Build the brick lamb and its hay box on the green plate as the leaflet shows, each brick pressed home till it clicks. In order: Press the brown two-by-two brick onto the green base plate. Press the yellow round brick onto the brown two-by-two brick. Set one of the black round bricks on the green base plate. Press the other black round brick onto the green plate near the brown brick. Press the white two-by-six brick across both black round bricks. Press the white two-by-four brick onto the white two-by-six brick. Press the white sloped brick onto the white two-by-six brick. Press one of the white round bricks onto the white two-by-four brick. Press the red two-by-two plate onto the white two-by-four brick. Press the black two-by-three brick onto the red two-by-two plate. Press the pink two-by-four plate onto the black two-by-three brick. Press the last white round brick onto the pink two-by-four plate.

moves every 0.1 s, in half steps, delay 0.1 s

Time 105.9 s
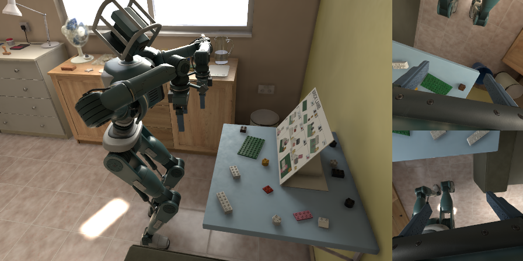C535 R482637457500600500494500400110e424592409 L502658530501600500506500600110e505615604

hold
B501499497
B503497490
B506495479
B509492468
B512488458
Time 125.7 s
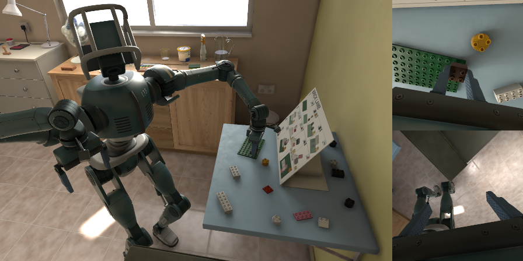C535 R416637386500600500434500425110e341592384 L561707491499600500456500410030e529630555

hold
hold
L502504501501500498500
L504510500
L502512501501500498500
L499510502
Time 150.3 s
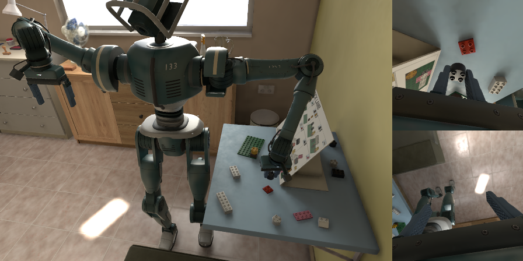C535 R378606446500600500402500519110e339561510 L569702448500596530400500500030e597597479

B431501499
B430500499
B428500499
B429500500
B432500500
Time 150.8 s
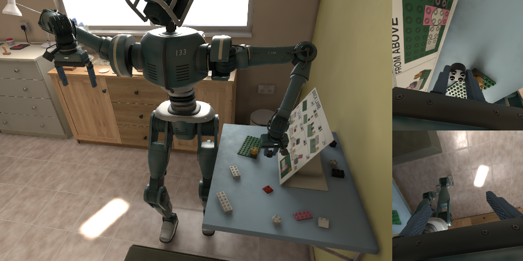C535 R385606482500600500402500520110e346561545 L576702484500596530400500500030e604597514

B435500499
B441501499
B446501499
B453500500
B462500500
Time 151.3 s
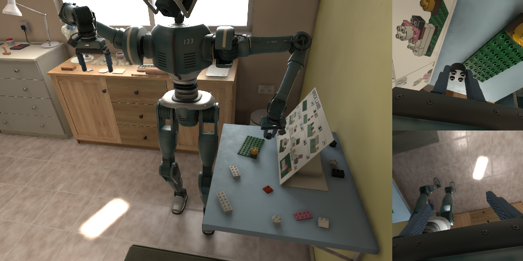C535 R392606515500600499402500520110e353561578 L582702516500596529400500501030e611597546

B471500500
B481500499
B490500500
hold
hold
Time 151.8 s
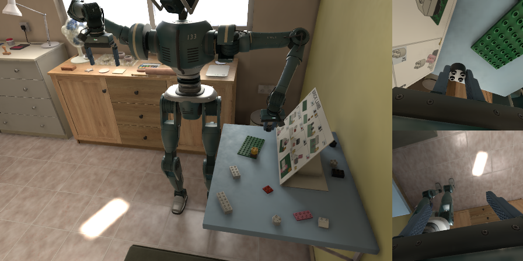C535 R395606528500600499402500520110e356561592 L585702530500596529400500501030e613597559

hold
hold
hold
hold
hold
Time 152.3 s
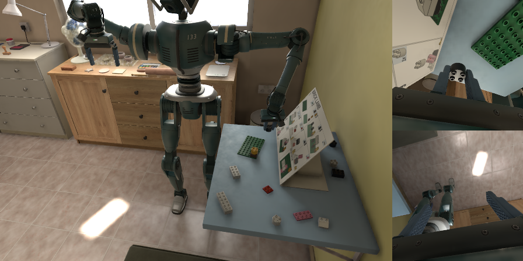C535 R395606528500600499402500520110e356561592 L585702529500596529400500501030e613597559

L496490498500506500500
L486482495500512500500
L466486488500522500500
L446496480500532500500
L434504477500536500500
L431508476500536500500
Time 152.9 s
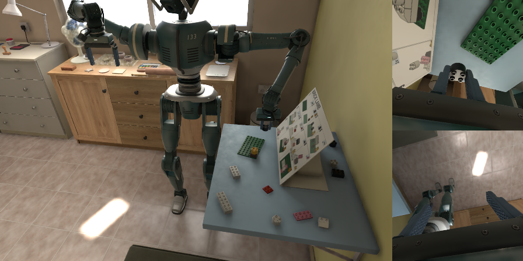C535 R395606528500600499402500520110e356561592 L578699527504596529401500516030e613598555

L436516477500534500500
L446524480500530500500
L466530488501522502500
L484530495501514502500
L496520498
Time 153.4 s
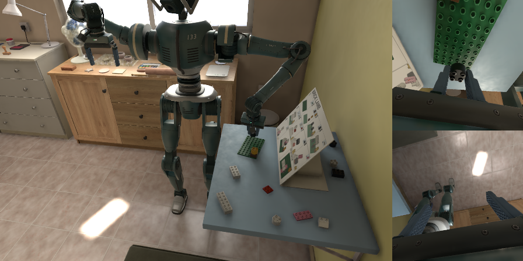C535 R395606528500600500402500520110e356561592 L563704522513595527410500543030e608605535

hold
hold
hold
L497500500499500498500
L495502496
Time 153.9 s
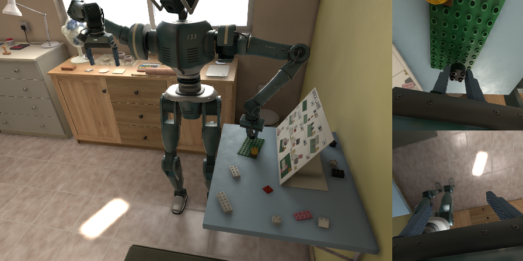C535 R395606528500600499402500520110e356561592 L563707521513595527411499545030e607606533

L494506492497502500500
L497510492
L499510498500500500500
L501508504
L502508506
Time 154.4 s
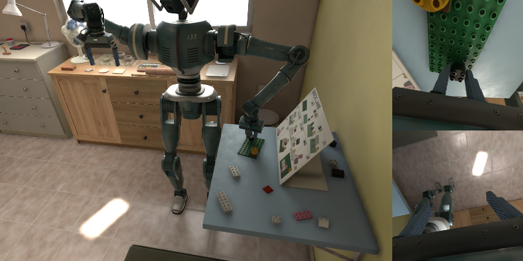C535 R395606528500600500402500520110e356561592 L562709520514596526411500546030e606607531

L502510506
L501512502
L499516498
L499516496
L499520496
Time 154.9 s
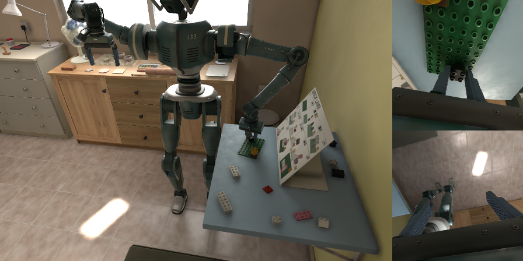C535 R395606528500600499402500520110e356561592 L562711521514595526411501546030e606608530

hold
hold
L500508497
L499500498
L499498498
L499498498
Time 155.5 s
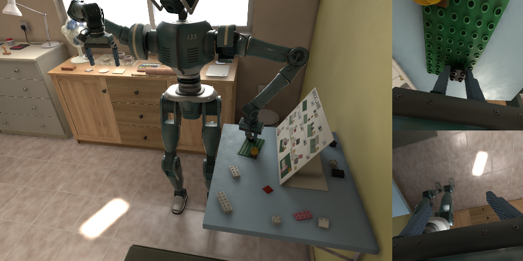C535 R395606528500600500402500520110e356561592 L562711521514596526411500546030e606608530

hold
hold
L502500499500500500518
hold
hold
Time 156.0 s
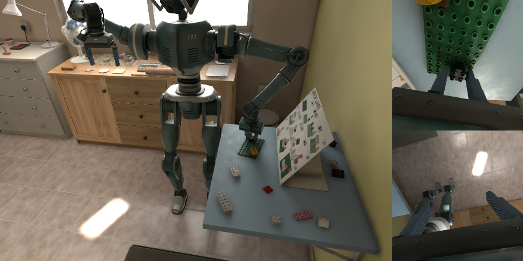C535 R395606528500600500402500520110e356561592 L562711521514596526411500546039e606608530

hold
L500496500
L500482500
L499464498
L500436500497498502500
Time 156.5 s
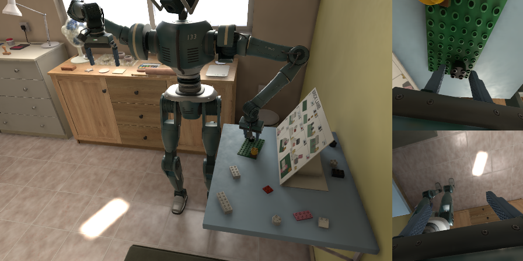C535 R395606528500600500402500520110e356561592 L562708521514596526411500546048e606607531

L502410499496496505486
L505396496496496508500
L510392493494496509500
Re500500500 L519394491493494510500e516480607
L528398487491492514500
